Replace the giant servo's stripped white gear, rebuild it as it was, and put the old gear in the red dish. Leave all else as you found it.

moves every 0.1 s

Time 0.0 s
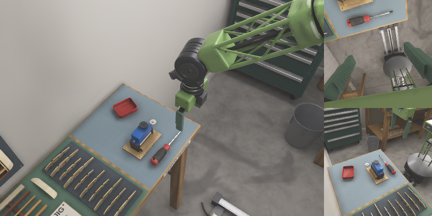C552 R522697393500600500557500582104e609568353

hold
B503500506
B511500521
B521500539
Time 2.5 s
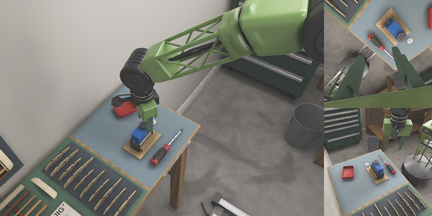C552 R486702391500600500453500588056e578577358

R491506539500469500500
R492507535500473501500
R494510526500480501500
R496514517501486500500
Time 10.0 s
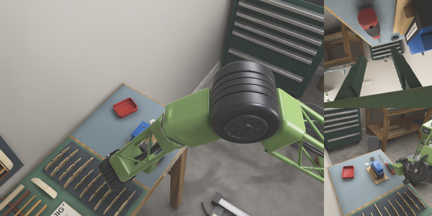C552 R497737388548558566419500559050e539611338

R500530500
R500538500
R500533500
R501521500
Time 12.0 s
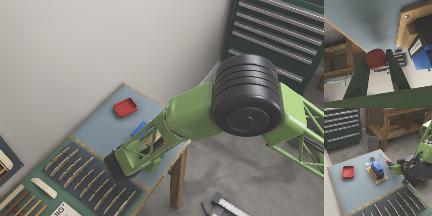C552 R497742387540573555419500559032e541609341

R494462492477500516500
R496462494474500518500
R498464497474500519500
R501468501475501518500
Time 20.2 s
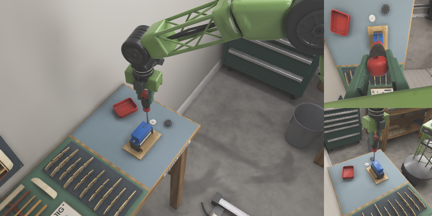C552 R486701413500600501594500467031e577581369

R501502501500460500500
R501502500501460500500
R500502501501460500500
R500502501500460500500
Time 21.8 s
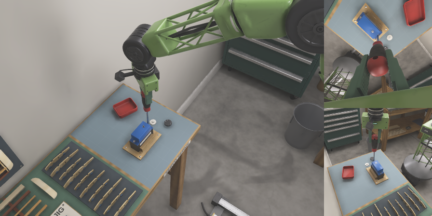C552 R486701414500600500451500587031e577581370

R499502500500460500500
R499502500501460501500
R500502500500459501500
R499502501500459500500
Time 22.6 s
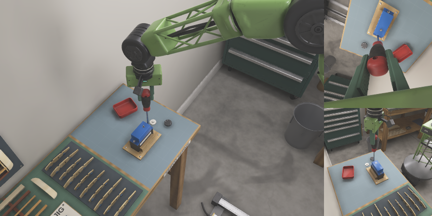C552 R486701414500600499400500492031e577582370

R500502499500458500500
R500502499500458500500
R499502499500458500500
R500502500500466500500
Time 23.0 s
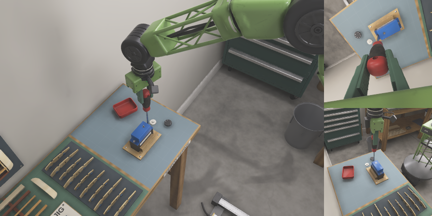C552 R485701414500600500429500429031e576582370

R500502500500483500500
R500502500500495500500
hold
hold
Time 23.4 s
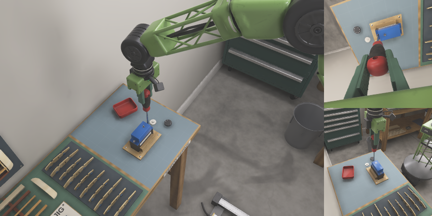C552 R485701414500600499441500419031e576582370

R500500500
R500498500500503500500
R500498500500517500500
R500499500500532500500
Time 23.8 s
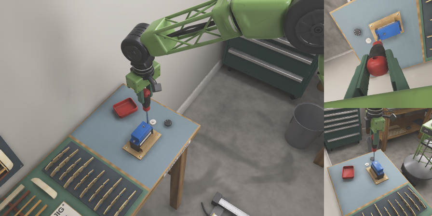C552 R485701414500600499428500431031e577582370

R500500500500539500500
R501500500501540500500
R501500500501540500500
R501500500500541500500
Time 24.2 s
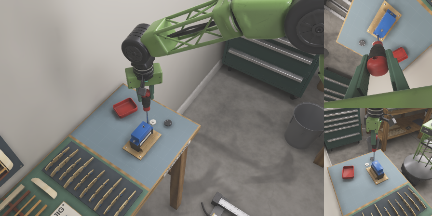C552 R486701414500600500401500484031e577581370

R501500501500541500500
R501499500500540500500
R500499500500540500500
R500500500500540500500
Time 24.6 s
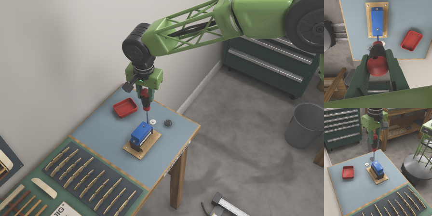C552 R486701414500600500407500537031e577581370

R501500500500540500500
R501500499501540500500
R501500499501541500500
R500500499500541501500
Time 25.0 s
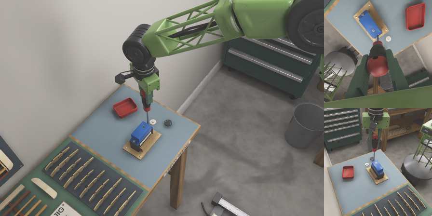C552 R486701413500600500452500588031e577581370

R500500500500540501500
R500499500500540500500
R499500500500540500500
R500500500500540500500
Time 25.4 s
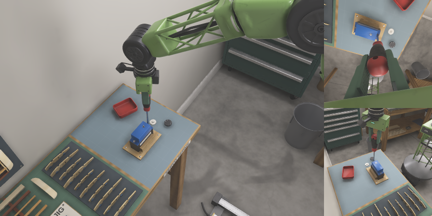C552 R486701413500600500511500599031e577581370

R500500499500541500500
R500500499500541500500
R500500500500540500500
R500500500500540500500
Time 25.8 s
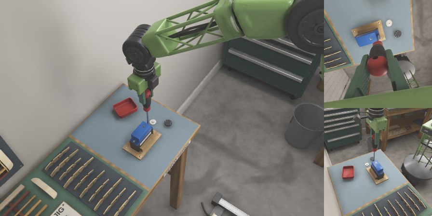C552 R486701413500600500566500575031e577581369

R499500500500540500500
R499500499501540500500
R499500500501541500500
R500500500500541501500
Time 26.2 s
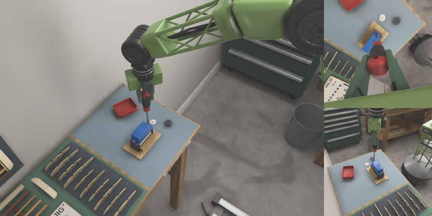C552 R486701413500600501597499523031e577581369

R500500501500540501500
R500499500500540500500
R499500500501540500500
R499500500500540500500
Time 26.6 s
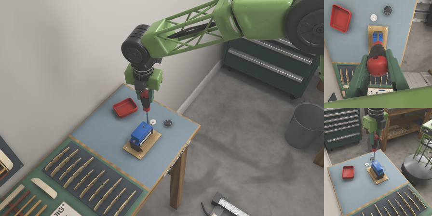C552 R486701413500600501593500463031e577581369

R499500501500539500500
R500502501500527500500
R500504500
R500503500501488500500
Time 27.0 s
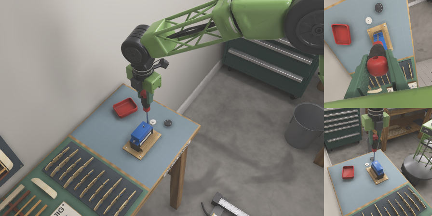C552 R485701413500600500578500438031e577582370

R500503500500470500500
R501503500500461500500
R501503500500459500500
R500503500501458500500
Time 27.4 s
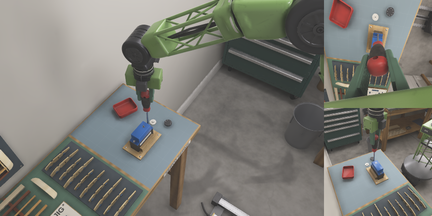C552 R486701413500600500599500489031e577581370

R500503500501458499500
R500503500500458500500
R501503501500459500500
R501503501500459500500
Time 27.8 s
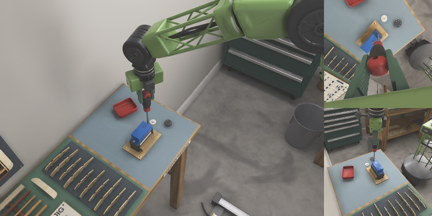C552 R486701413499600500588500548031e577581369

R500503501501458499500
R500503501501458499500
R500503501501459500500
R500503501500459500500
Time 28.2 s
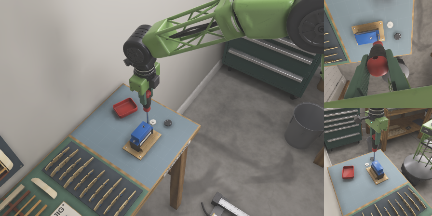C552 R486701413499600500544500590031e577581369

R500503501501458499500
R500503501501458500500
R500503501501458500500
R499503502500458499500
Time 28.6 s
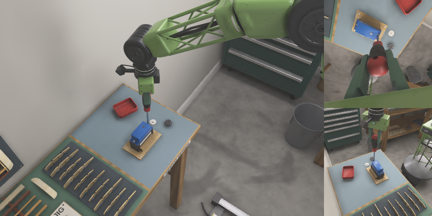C552 R486701413499600500484500599031e578581370

R499503501501459499500
R500503501501459500500
R500503501501458500500
R499503501501458500500
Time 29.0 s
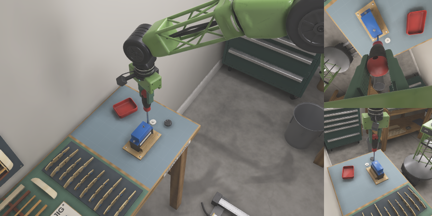C552 R486701414500600500430500571031e577581370

R499503501501459500500
R499503501501459500500
R498503501501458500500
R498503500501458500500
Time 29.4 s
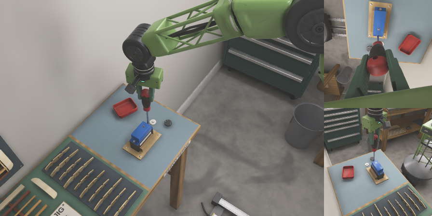C552 R486701414500600500402500518031e577581370

R499503500501458500500
R499503500500458500500
R499503500500459500500
R499503500500459500500
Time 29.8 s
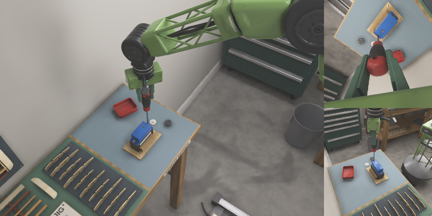C552 R486701414500600500409500459031e577582370

R499503500500458500500
R499503500500458500500
R500503499500469500500
R500503499501486501500
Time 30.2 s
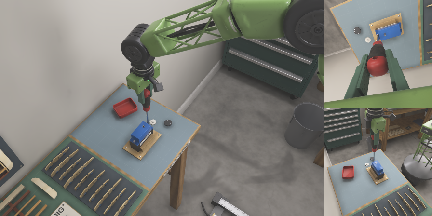C552 R485701414500600500440500420031e576582370

R500503500500496500500
hold
R499503500500499500500
hold
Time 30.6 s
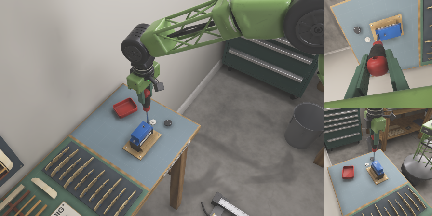C552 R485701414500600500441500419031e576582370

R500501500
R500499500
R500498500500510500500
R500498500500527500500
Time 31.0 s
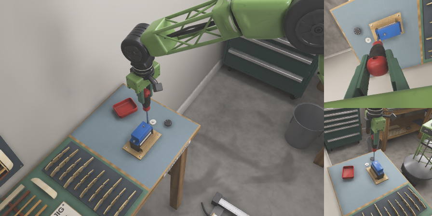C552 R485701414500600500432500427031e577582370

R500499500500537500500
R501500500500540500500
R500500500500540500500
R501500501500540500500
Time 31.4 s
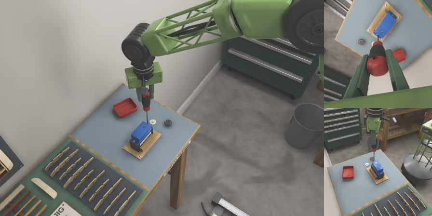C552 R485700414500600499402500478031e577581370

R501500500500540500500
R501500500500541500500
R500499500500541500500
R500500500500540500500
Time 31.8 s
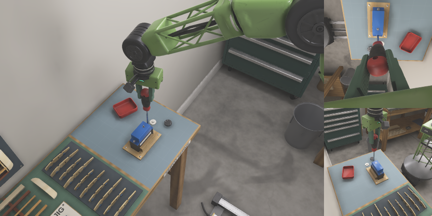C552 R486700414500600500405500532031e577581370

R501500500500540500500
R501500499500540500500
R500500499500540500500
R500500499500540500500
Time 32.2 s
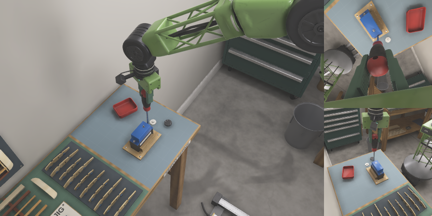C552 R486701413500600500447500585031e577581370

R500500500500541500500
R500499500500541500500
R500499500500540500500
R500500499500540500500
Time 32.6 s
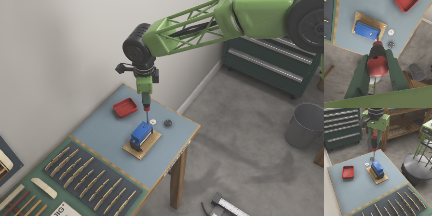C552 R486700413500600500505500600031e578581370

R500500499500540500500
R500500499500540500500
R500500500500541500500
R500500500500541500500
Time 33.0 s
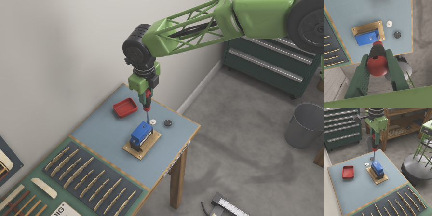C552 R486700413500600500562500578031e577581370

R499500499500540500500
R499500499501540500500
R500500500501540500500
R500500500500540500500
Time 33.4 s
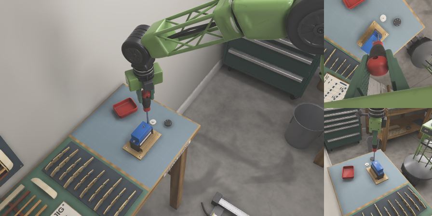C552 R486701413500600501596500529031e577581369

R500499501500541500500
R499500500500541500500
R499500500500540500500
R500500500500540500500
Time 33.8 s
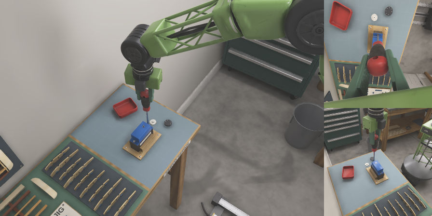C552 R485701413501600500595499468031e577581369

R500500500500540500500
R500500500500533500500
R500503500500517500500
R500504500500497500500
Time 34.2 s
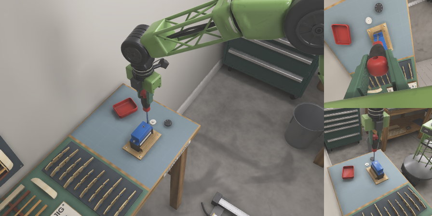C552 R485701413500600500577500436031e577581370

R500503500500476500500
R500503500500463500500
R501503500500459500500
R501503500500459500500
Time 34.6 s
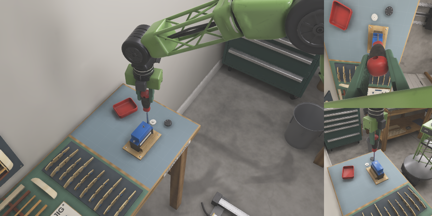C552 R486701413500600500599500484031e577581370

R500503500500459499500
R500503500501458499500
R501503500500458500500
R501503501500459500500
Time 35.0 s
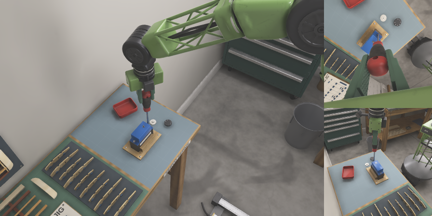C552 R486701413499600500590500543031e577581369

R500503501500459499500
R500503501501458499500
R500503501501458500500
R500503501500459500500
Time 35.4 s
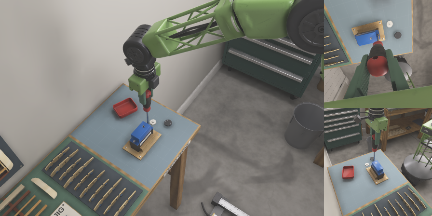C552 R486701413500600500549500587031e577581369

R500503501500459500500
R500503501501458500500
R500503501501458500500
R499503501501459499500
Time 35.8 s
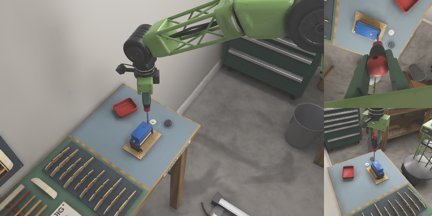C552 R486701413499600500490500599031e578581370

R499503501500459500500
R499503501500458500500
R499503501501458500500
R499503501501458500500
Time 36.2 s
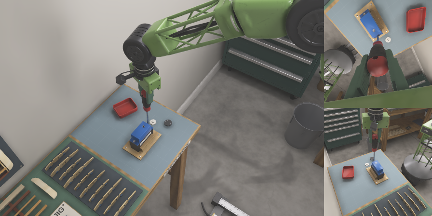C552 R486701413500600500434500575031e577581370

R499503501500459500500
R499503501500459500500
R499503500501458500500
R499503500501458500500
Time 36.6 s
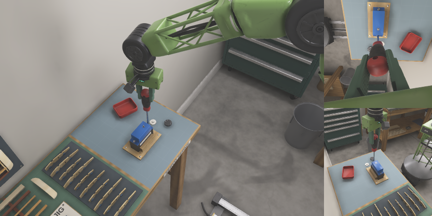C552 R486701414500600500403500524031e577581370

R499503500500459500500
R499503500500459500500
R499503500501458500500
R499503500500458500500
